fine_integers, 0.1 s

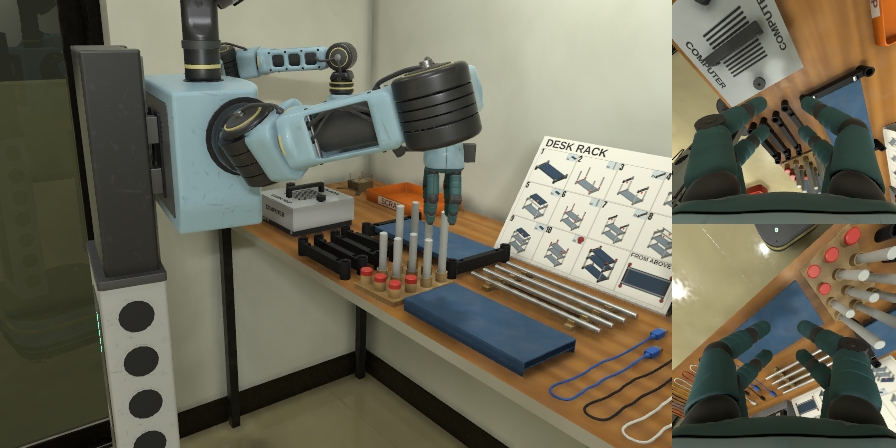R 398 -221 984, 0 0 -100, 47 88 0, 27, tips 19 -21 131, 19 22 131, -19 22 131, -19 -22 131. L 459 298 1003, 1 1 -100, 94 -35 1, 34, tips 19 25 131, 19 -25 131, -19 -25 131, -19 25 131. Base. Camera -210 -1066 1297, 41 86 -31, 90 -43 1
39803,-22125,98445,7688,30456,58,2682,1857,-2140,13124,1857,2162,13120,-1857,2160,13120,-1857,-2162,13121,45872,29759,100263,-25799,-17923,-159,3433,1858,2511,13135,1857,-2542,13055,-1857,-2472,13087,-1857,2481,13098,0,0,0

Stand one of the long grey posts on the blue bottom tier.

40023,-21968,98369,7691,30474,30,2668,1857,-2112,13120,1857,2114,13110,-1857,2114,13110,-1857,-2116,13112,46089,29920,100086,-25799,-17927,-103,3450,1858,2506,13139,1857,-2550,13049,-1857,-2430,13114,-1857,2515,13104,2968,1673,441
